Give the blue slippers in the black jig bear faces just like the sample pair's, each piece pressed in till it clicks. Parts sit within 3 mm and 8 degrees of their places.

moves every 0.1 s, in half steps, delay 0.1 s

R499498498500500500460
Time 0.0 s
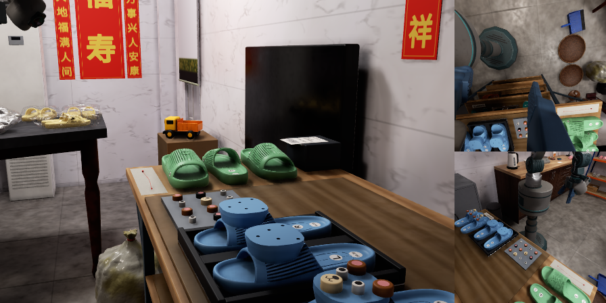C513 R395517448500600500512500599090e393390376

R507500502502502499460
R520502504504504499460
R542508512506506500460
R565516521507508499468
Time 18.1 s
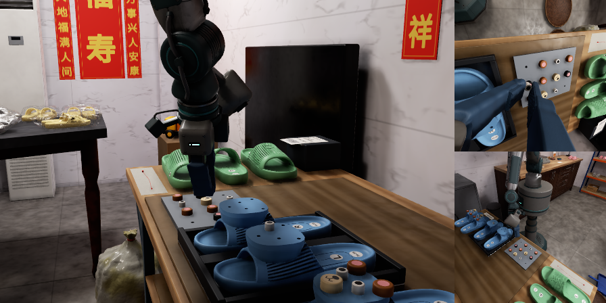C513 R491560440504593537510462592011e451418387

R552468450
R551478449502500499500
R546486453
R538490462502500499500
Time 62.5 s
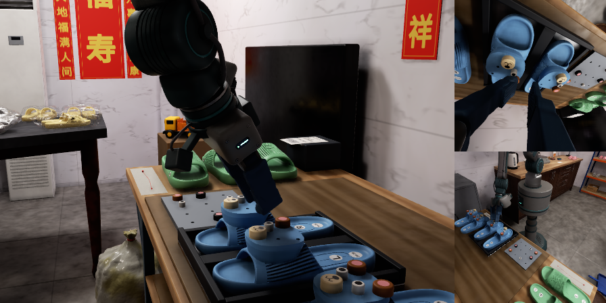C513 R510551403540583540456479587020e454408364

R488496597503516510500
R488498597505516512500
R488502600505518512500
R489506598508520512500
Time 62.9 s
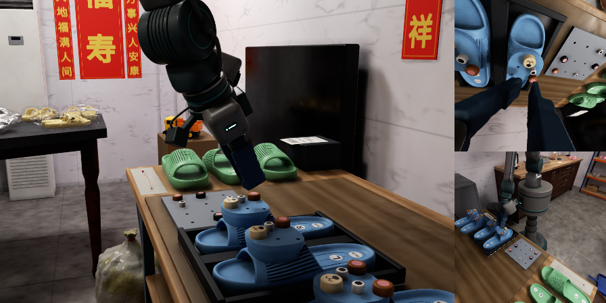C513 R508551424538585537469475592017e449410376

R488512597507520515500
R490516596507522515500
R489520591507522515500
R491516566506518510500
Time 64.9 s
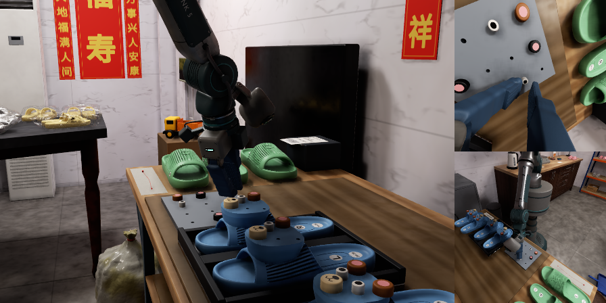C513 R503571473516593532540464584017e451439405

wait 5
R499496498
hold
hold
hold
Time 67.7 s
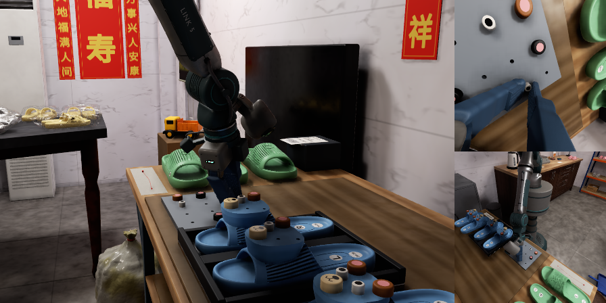C513 R503577474515593532541464584011e452443407

R499498498500500500497
hold
hold
R499486498
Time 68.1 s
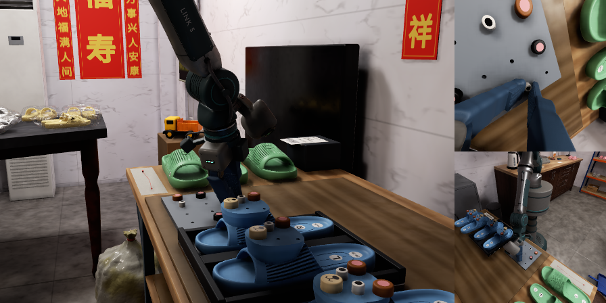C513 R503577474515593532541464584010e452443407

R499468496
R500444482502500499500
R504428462
R511426436
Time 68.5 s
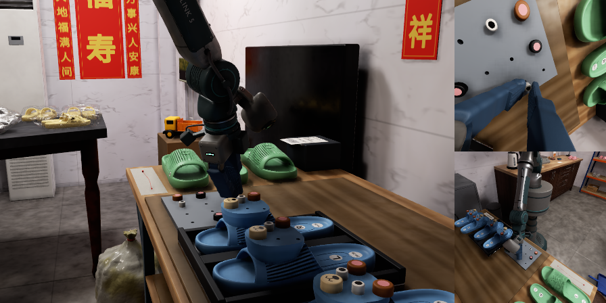C513 R503572473516593532541464584010e451438405

R515438416
R517452403502500499500
R516460399
R517468396
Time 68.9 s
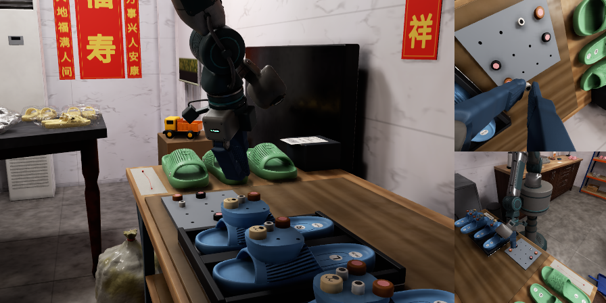C513 R506559457517593534541463583010e451425393

R517474394
R518480392500500500500
R517484391
R517488391500500500500
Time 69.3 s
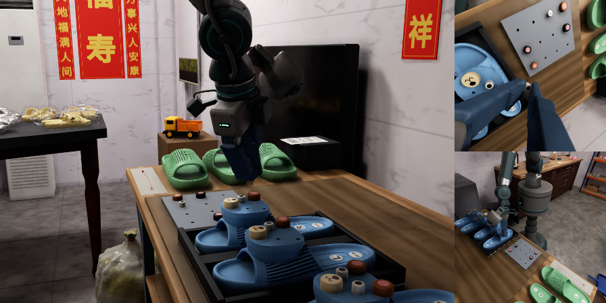C513 R510553436517592534541462583010e453416380

R517492391
R517494391500500500500
R517498391
R518500398
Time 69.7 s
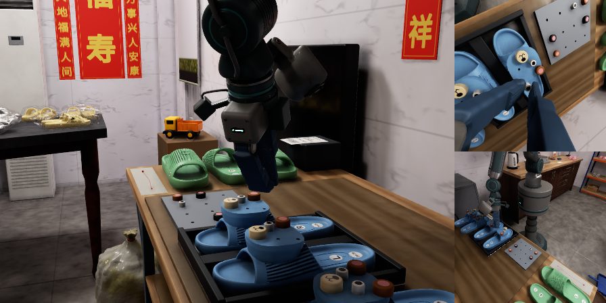C513 R514551413517592535541461583010e456412368

R516502408502500499500
R510504426
R507504441
R505504459
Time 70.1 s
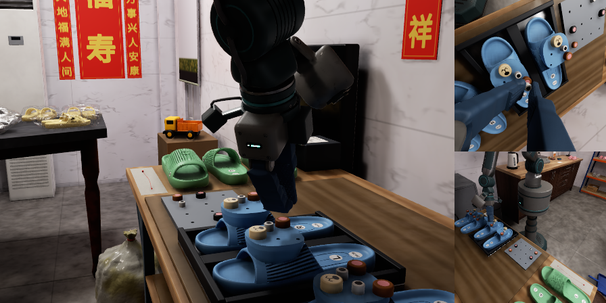C513 R518552394517592536541460582010e460411357

R502506475
R500504487
R499502493
hold
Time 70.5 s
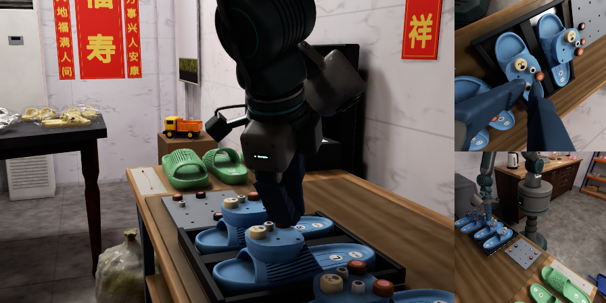C513 R519553389517592536541460582010e461411354

hold
hold
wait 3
R490506495
R482516492
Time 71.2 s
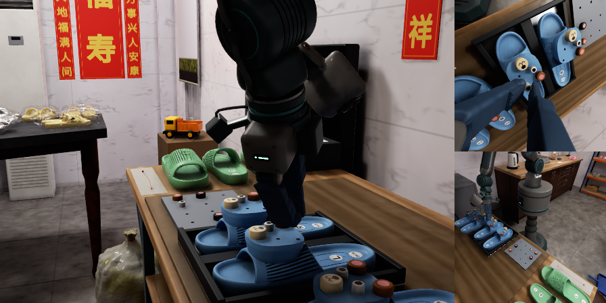C513 R519554388517592536541460582010e461411354

R484518493
R490512495
R495510497
R497510497
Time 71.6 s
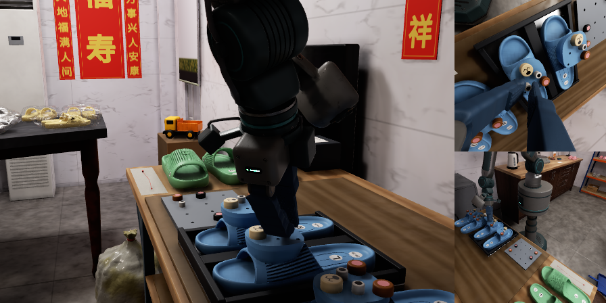C513 R517557387517592536541460582010e463413354

R499510498
R499508498
R496504498
hold
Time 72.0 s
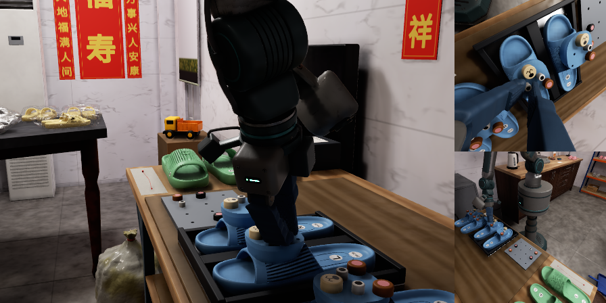C513 R517559387517592536541460582010e464414354

hold
hold
R497512500
R498526501
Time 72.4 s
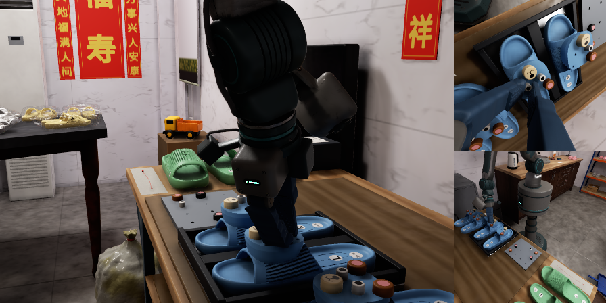C513 R517560387517592536541460582010e464414354

R497526500
R498526501
hold
R498526501
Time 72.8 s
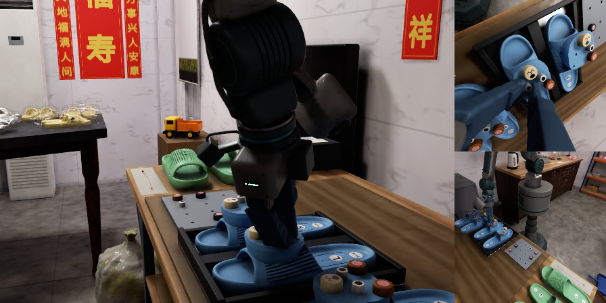C513 R517560387518592536541460582010e465415354

R498524501
R498510501
R497496500
R498494501
hold
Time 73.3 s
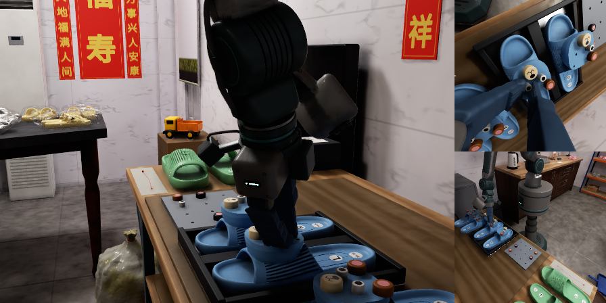C513 R517560387517592536541460582010e465415354

R497494500
R496494498502502499503
hold
R499496498500500500500
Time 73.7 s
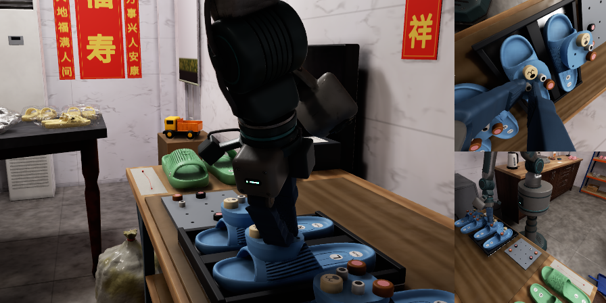C513 R517560387518592536541460582010e464415354

R497502500500500500500
hold
hold
hold
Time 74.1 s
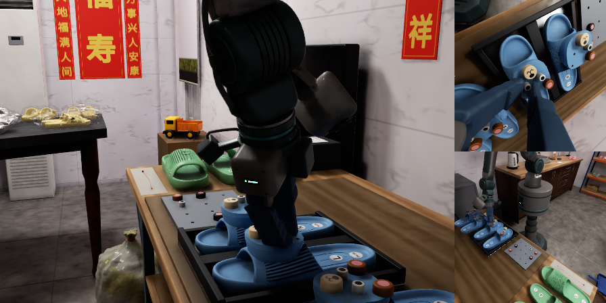C513 R517560388518592536541460582013e464414354

hold
R499484498
R495470504
R484464527500494500500
R467468554498490501504
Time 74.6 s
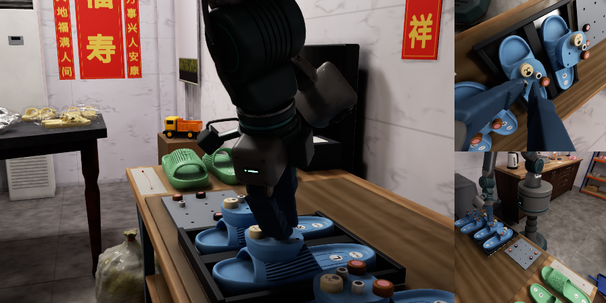C513 R517556388518592536541460582013e462412354

R457476579498488501500
R450486593500488500500
R448492599500486500500
R448496599500486500500
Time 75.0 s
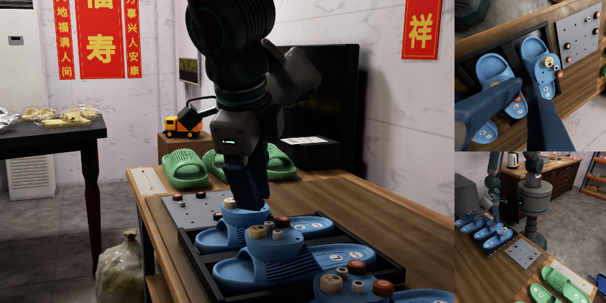C513 R508552406514592537534461585017e456409362

R450500598500488500500
R448502597500488500500
R450504598500486500500
R450506598500486500500
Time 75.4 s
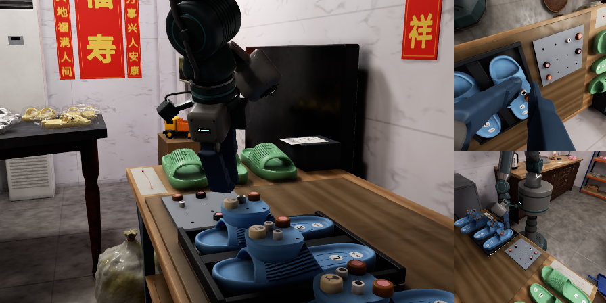C513 R498553426511592537526462589017e451410374

R448512597498488501500
R448514597501488502500
R451520597501488502500
R453526593500486500500
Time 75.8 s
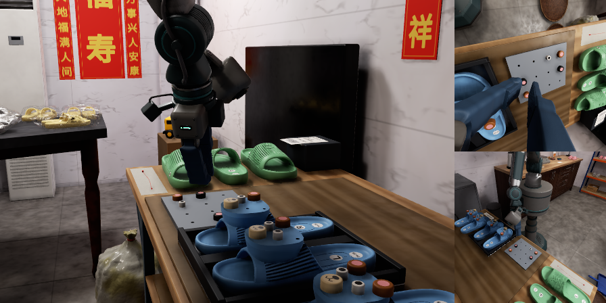C513 R487556447507593536518463591017e446414387

R455536583500486500500
R462542569500488500500
R475544548500490500500
R485540529500490500500
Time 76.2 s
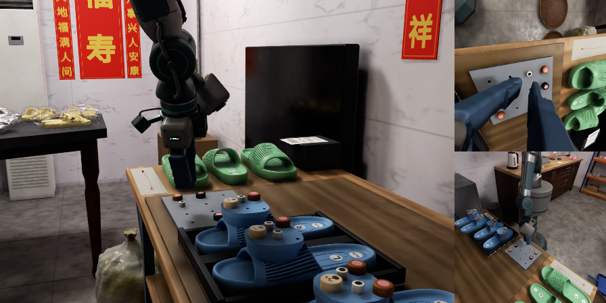C513 R479565464504593536510464593017e444423399

R492532512503492500500
R494520505503494500500
R497510500500496500500
R497502500
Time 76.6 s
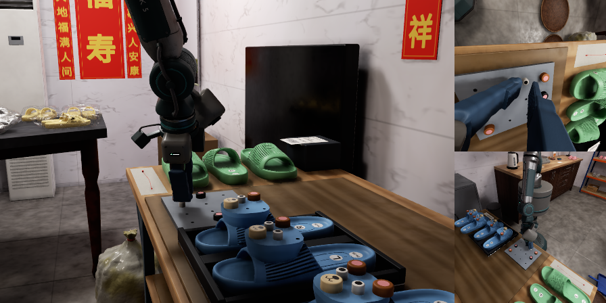C513 R478571467501593536505464593017e445429403

R499500498
hold
hold
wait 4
R497508503
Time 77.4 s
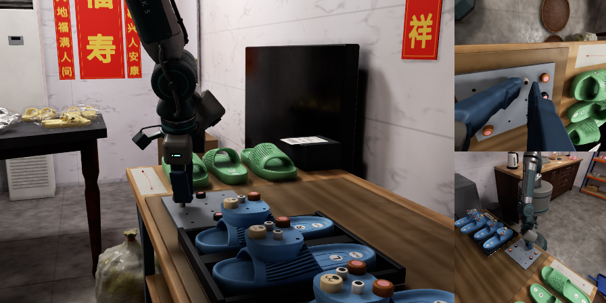C513 R478572467501593536504464593017e445430404

R497516505
R497520503
R498512501502498499500
R499508498
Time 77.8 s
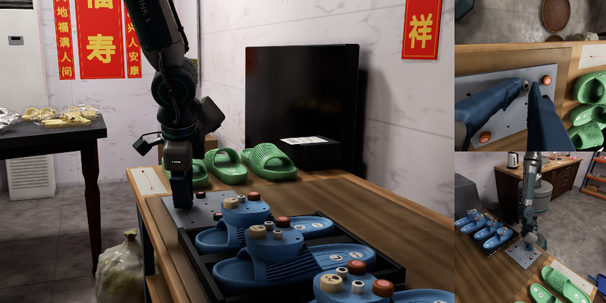C513 R478575468501593536504464593017e446433405

R497506497502500499496
R497506497
R497504497
hold
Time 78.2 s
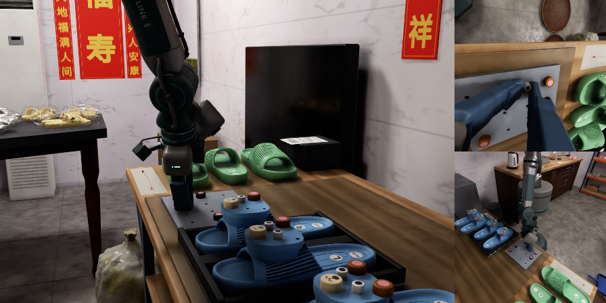C513 R478577468502593536504464593013e446434406

R497500497500500500500
hold
hold
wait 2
R499500498500500500497
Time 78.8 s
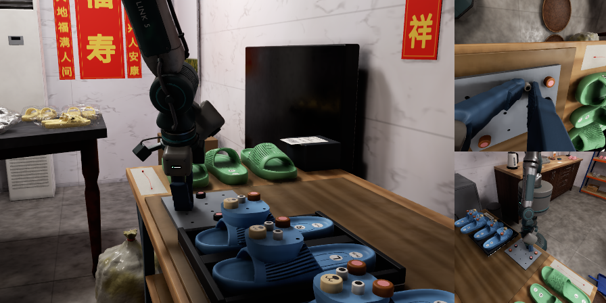C513 R478577467501593536504464593012e446434406

hold
hold
hold
R497500500500500500497
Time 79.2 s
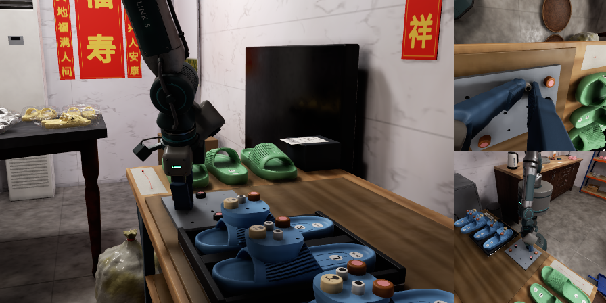C513 R478577467501593536504464593011e446434406

hold
hold
hold
R497486497
R499470496
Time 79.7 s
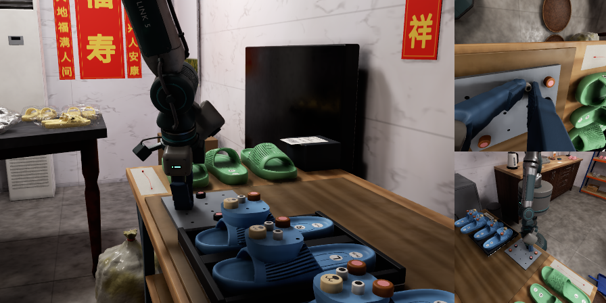C513 R478577467501593536504464593010e446434406

R507444484
R515430469503500500500
R528430450
R538442433
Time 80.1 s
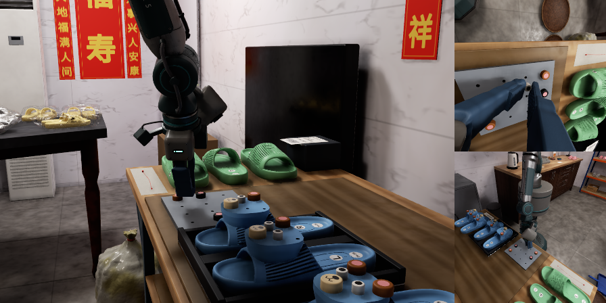C513 R480568465501593536504464593010e445427401

R544456425
R546464421502500499500
R546472421
R547476420
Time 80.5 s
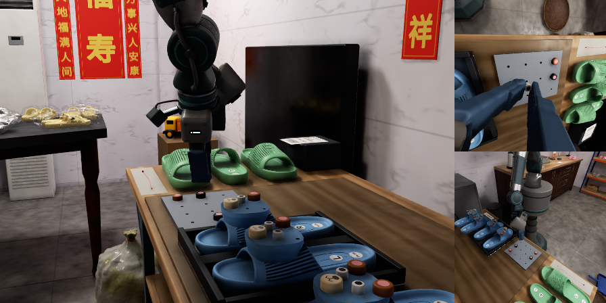C513 R489558450501593538504462593010e448418389

R548482417501500502500
R550484417
R549488419
R544492423
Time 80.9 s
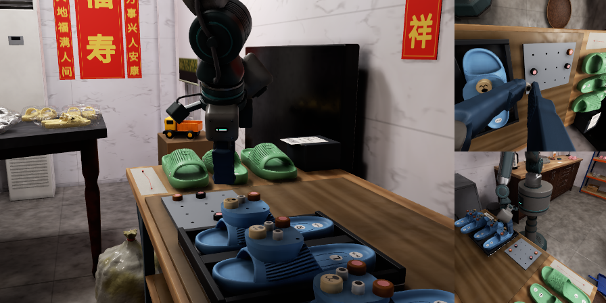C513 R499554434501592539504461592010e454415378

R536496435502500499500
R528500450
R517506467
R510508481
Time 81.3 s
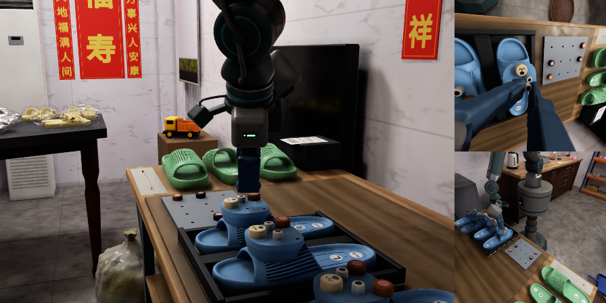C513 R508553420501592540504460592010e458415370

R502506490
R500502494
hold
hold
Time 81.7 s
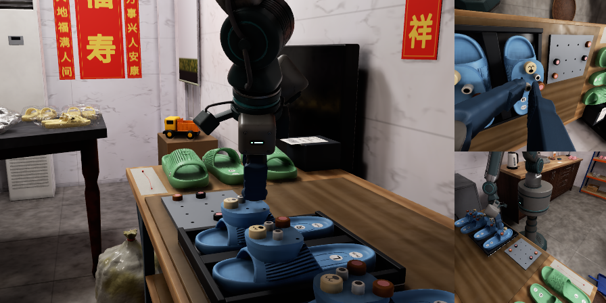C513 R509555418501592540504460592010e460416369

hold
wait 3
R492506497
R488514492
R489516493
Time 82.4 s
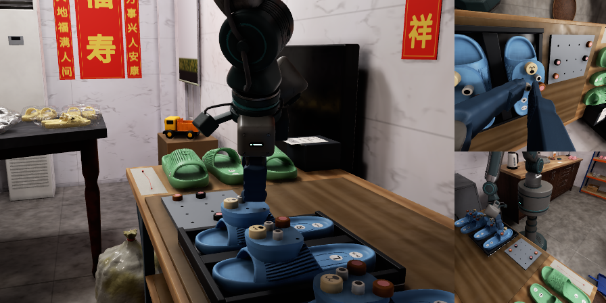C513 R508556417502592540504460592010e460416369

R495512497
R497510500
R499508498
R497504497
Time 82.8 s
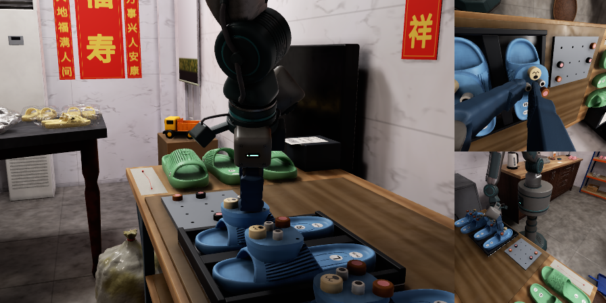C513 R508559417502592540504460592010e462418370

R497500497
hold
hold
R497512500
R497526500
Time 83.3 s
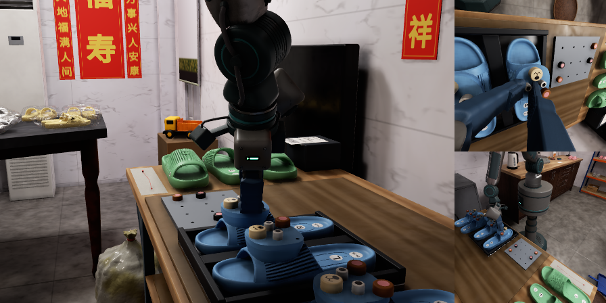C513 R508560417502592540504460592010e462418370

R497526500
hold
hold
R497510500
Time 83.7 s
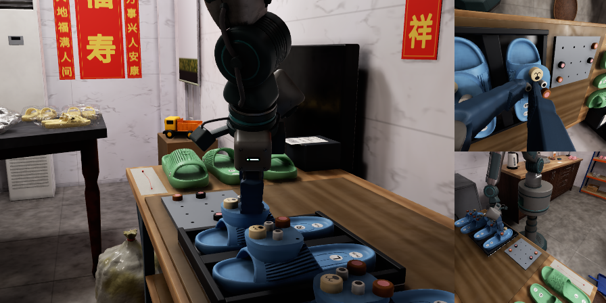C513 R508560417502592540504460592010e463419370

R497496500
R494494500502496499500
R493494498502494499500
hold
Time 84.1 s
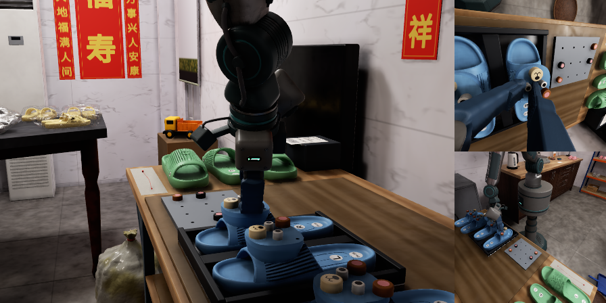C513 R508560417501592540502460592010e462419370

R496494498500498500503
hold
hold
hold
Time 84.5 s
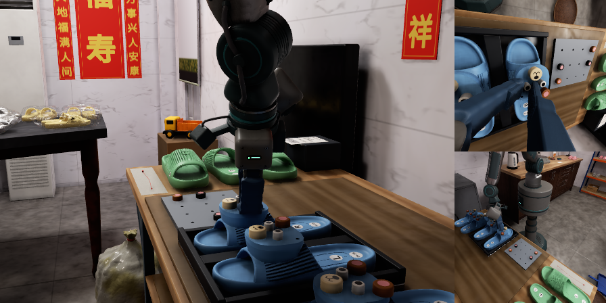C513 R507560417500592540501460592013e462418370

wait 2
R497484497
R494470502
R482462526500496494500
R467464554499490490512
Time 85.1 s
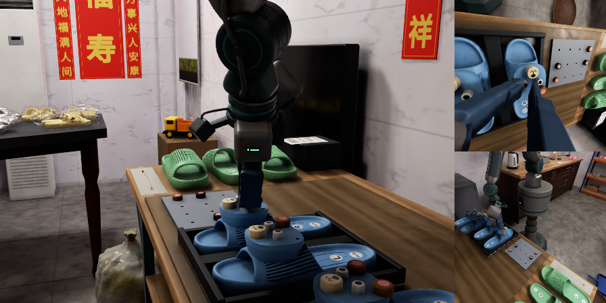C513 R507556418500592540501460592013e461417369

R456474575495486485500
R451486581494488481500
R451494584493488480500
R451498584495488478500
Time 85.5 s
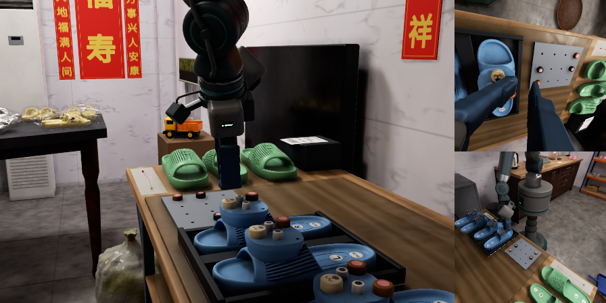C513 R498552433507593537489464593025e452412377

R452500586497490479500
R451502587499490480500
R451504587500490479500
R452510586500490479500
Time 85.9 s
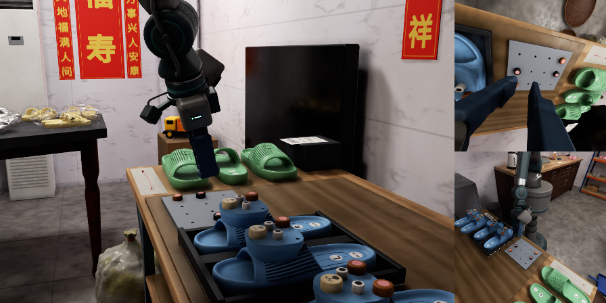C513 R489553452518592535476469592025e442413389

R454516582500492479500
R457518582503492479500
R458526578504494480500
R462536569504496480500
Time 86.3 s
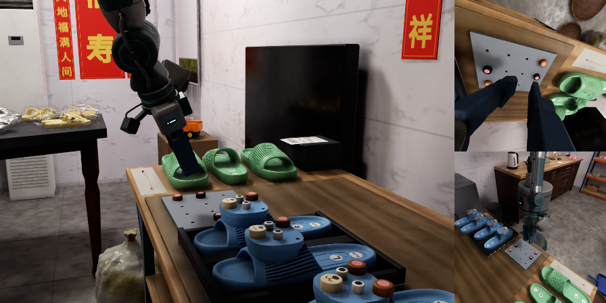C513 R479557469530588536467474591025e434418401

R473540552503498482500
R482540531501502483500
R492530515501504486500
R495520504501504489500
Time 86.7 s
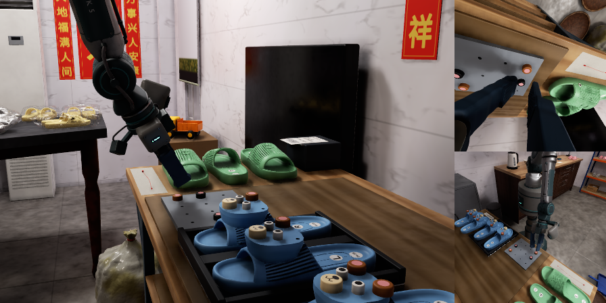C513 R475566478541584537464478590025e428427412

R498510501501502492500
R499504498
R499500498500500497500
R500498497502500499500
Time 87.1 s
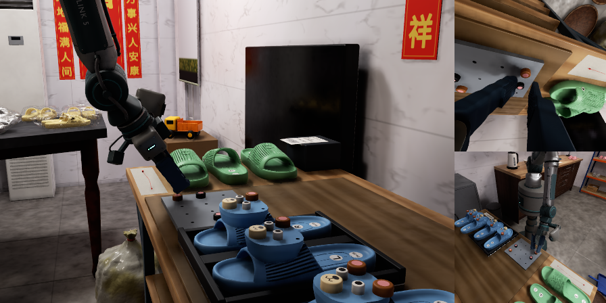C513 R474569479545581537464479591025e427431415

hold
hold
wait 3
R503508500
R507518505
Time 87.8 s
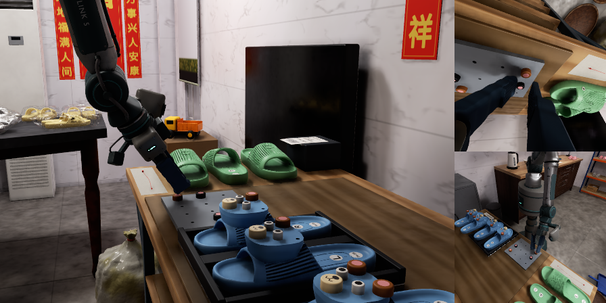C513 R475569479545581537464479591025e427431415

R505522503
R502518499
R497512497
R499506498500502500497
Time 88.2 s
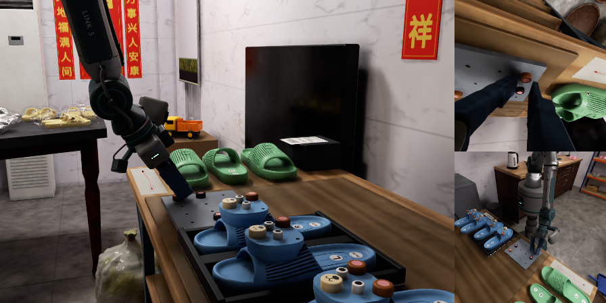C513 R476573480545581537464479591025e428435417

R499502498
hold
R498498494
hold
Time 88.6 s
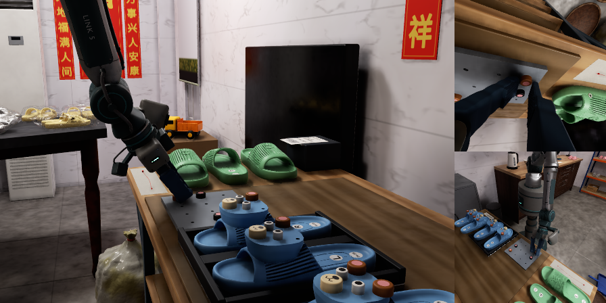C513 R476575480545581537464479591022e428436418

R497496497500500500492
hold
hold
R499498498
